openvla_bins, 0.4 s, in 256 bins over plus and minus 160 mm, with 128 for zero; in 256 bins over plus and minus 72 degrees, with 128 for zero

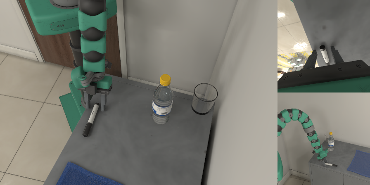R -156 49 887, -7 84 53, 98 16 -12, 46. Camera 1648, 0 -61 -79

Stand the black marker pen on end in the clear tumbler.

128 126 128 128 128 128 108
